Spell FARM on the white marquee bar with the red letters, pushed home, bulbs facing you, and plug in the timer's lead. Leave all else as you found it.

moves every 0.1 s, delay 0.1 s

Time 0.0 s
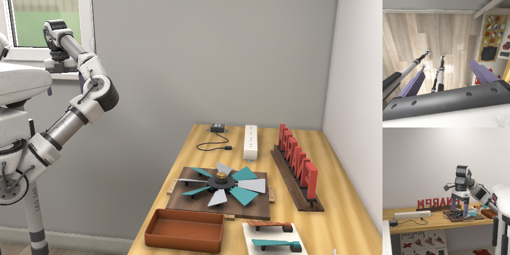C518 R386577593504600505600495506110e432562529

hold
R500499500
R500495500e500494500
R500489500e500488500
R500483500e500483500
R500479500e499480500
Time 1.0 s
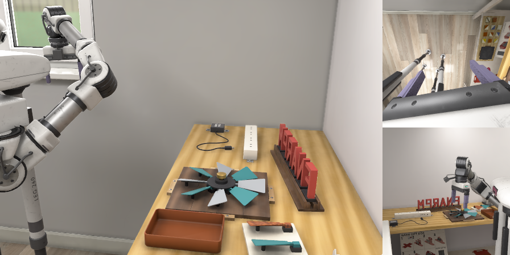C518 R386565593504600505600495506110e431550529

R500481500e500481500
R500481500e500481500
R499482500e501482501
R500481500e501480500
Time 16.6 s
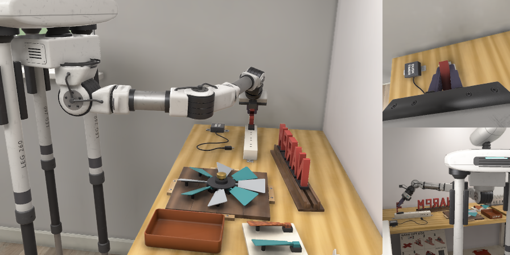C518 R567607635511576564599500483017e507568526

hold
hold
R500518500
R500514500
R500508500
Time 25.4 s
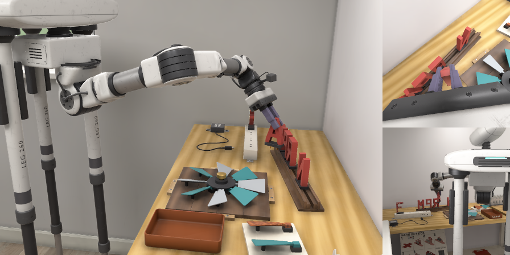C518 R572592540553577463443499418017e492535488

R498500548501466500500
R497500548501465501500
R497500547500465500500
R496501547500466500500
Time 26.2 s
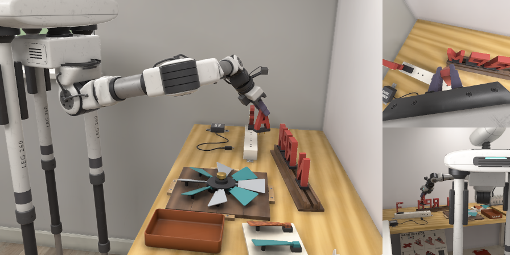C518 R570593582558577527542500409017e494542488

R493500546500465500500
R493502545500465500500
R492505544501466500500
R492510537501469500500
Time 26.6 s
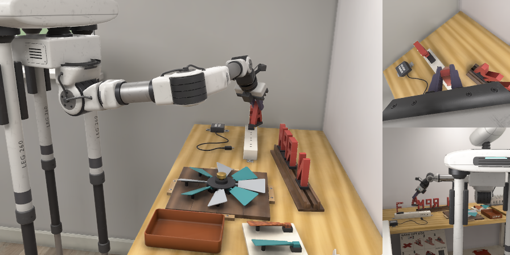C518 R567593603536577552582500443017e499551495

R493514527500473499500
R496513517500481499500
R498509508500489500500
R499504503500495500500
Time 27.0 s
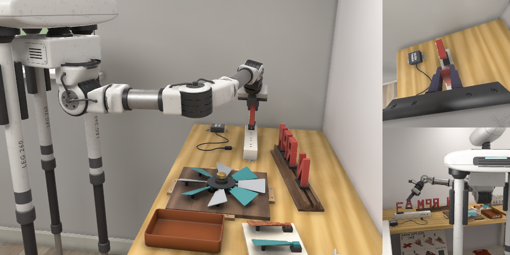C518 R565598615514577563598500479017e504562506

R499502500
hold
hold
R500500500
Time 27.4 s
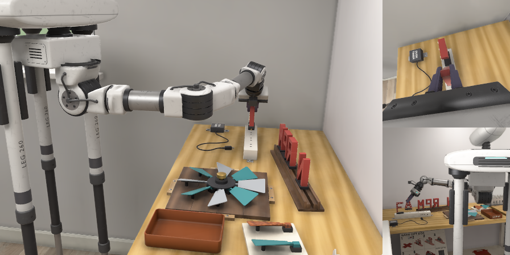C518 R564599616511577563599500483017e504564507

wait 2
R500506500
R500511500
R501512500
R501509500
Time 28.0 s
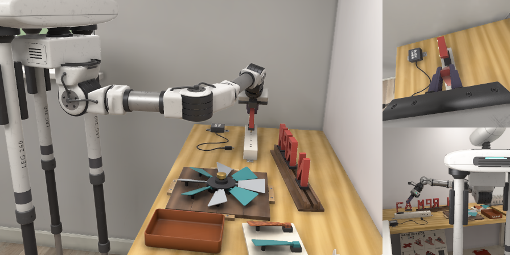C518 R564602616511577563599500483017e504565507

R500508500
R500508500
R500509500
R500509500
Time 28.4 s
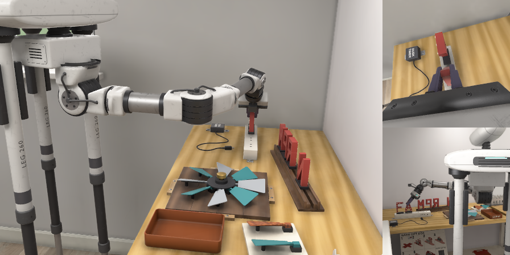C518 R564606616511577563599500483017e504567507

R500516500
R500523500
R500524500
hold
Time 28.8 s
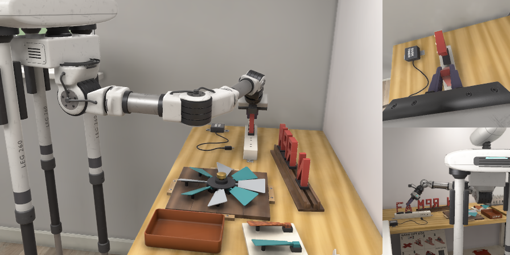C518 R564606616512576564598500483017e504568507

hold
R500521500
R500516500
R500509500
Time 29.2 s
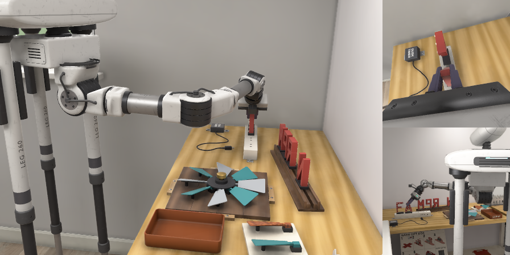C518 R564606616512575565598500483017e504569507

R500503500
R500500500
R500498499
R500497499
hold
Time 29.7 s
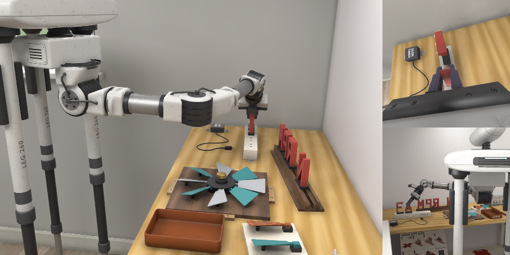C518 R564606616511576564598500483017e504568507

hold
R500497499498499500526
hold
R500497499499500500500
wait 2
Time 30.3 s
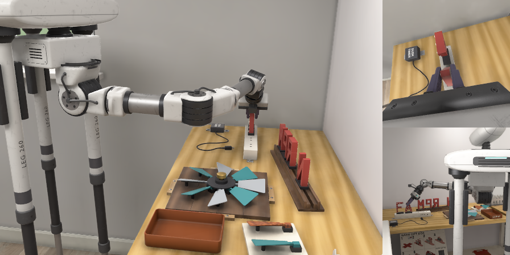C518 R565606616511576564599500483029e504567507

hold
hold
hold
R500494500
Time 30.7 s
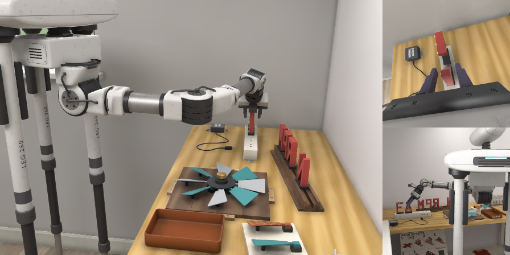C518 R564606616511577563599500483043e504567507

R501486500500502500500
R503477497500510500500
R506472492500519500500
R509477483500527500500
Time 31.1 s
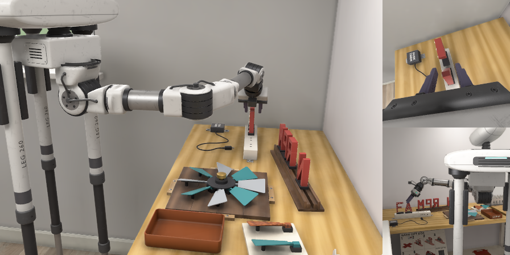C518 R565598615517577562596500473043e504563506

R512485475500532500500
R513492471500534500500
R513498469500534500500
R513501467500534500500
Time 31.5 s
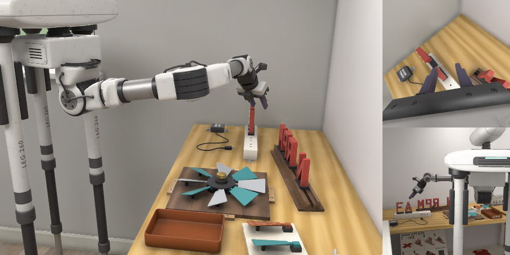C518 R570592604544577547573500432043e500548499

R513502466500534500500
R513503466500534500500
R512503466500534500500
R511503465500535500500
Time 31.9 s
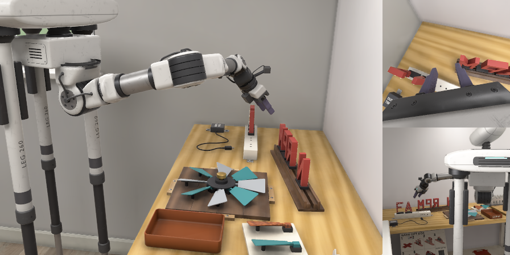C518 R576594589561577519531499405043e498539499

R510503465501535500500
R509503466500534500500
R508502466500534501500
R507503466500534500500
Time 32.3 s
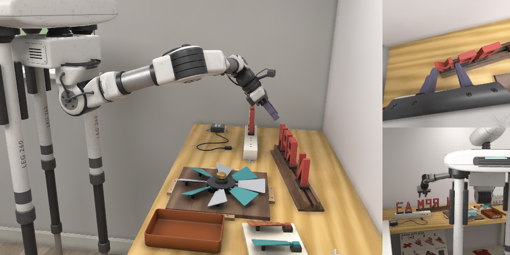C518 R580595574563577486479500402043e499536504

R507503466500534500500
R507503467500534500500
R506503468500534500500
R505503467500534500500
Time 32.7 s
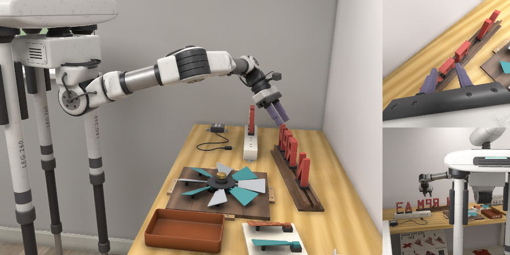C518 R583596559548577457434500425043e501538511

R505503468500534500500
R505503468500533500500
R504503470500533500500
R504502472500531500500
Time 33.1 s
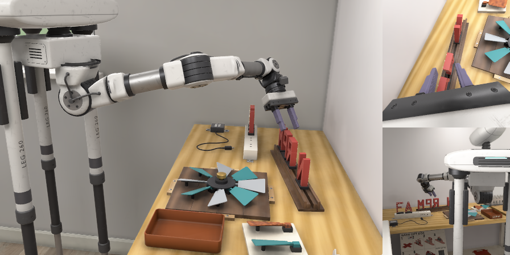C518 R585597545521577439405500468043e504543520

R503502476499527500500
R502501483499518500500
R501501491500510500500
R501500496
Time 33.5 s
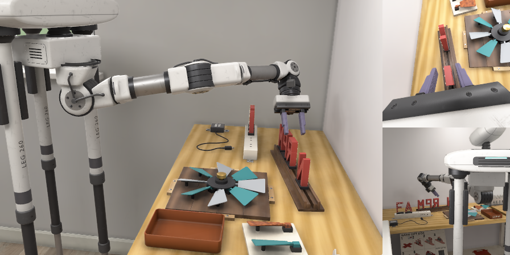C518 R585598536498577436400500502043e506550532

R501500499500501500500
hold
hold
hold
R500507500
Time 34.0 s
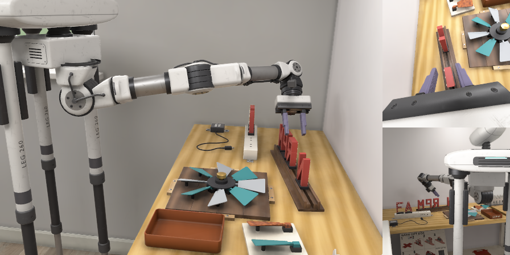C518 R585598535497577436400499504043e506551534

R500515500
R500524500
R500529500
R500524500
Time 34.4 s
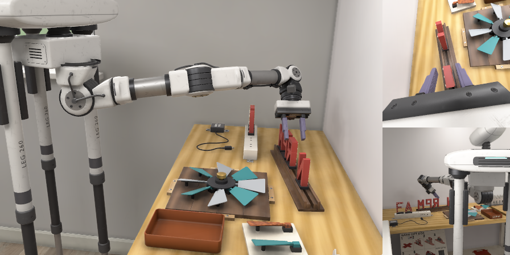C518 R585604535497577436400500504043e506554533

R500513500
R500505500
hold
hold
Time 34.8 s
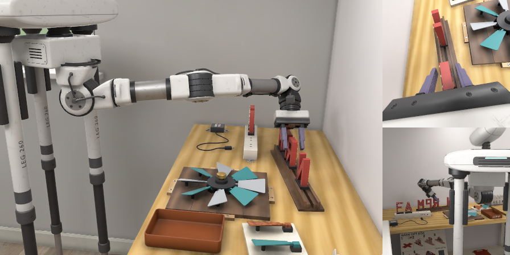C518 R585611535497577436400500504043e507557533

R500500500500500500460
R500500500500500500460
R500500500500500500460
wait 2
R500500500500500500472
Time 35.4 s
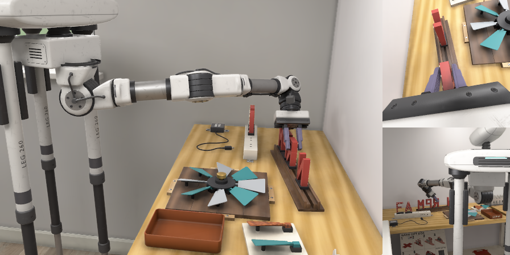C518 R585611535497577436400500504021e507557533

hold
hold
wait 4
R500493500
R500485500500498500500
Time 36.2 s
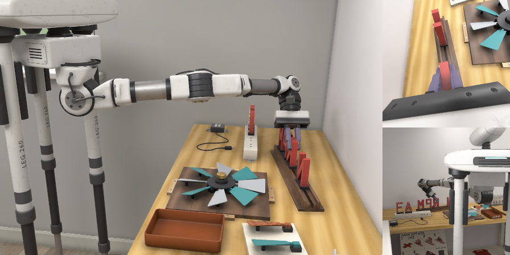C518 R585611535497577436400499504017e507557533

R500476500500490500500
R499472500500481500500
R495473501500474500500
R490478504500469500500
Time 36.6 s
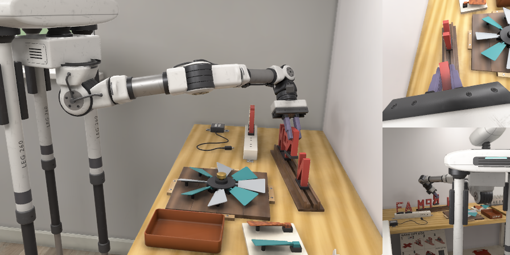C518 R585600536510577436401500484017e506549525

R487483511500467500500
R486488518500466501500
R488493524500466501500
R490496528500466500500
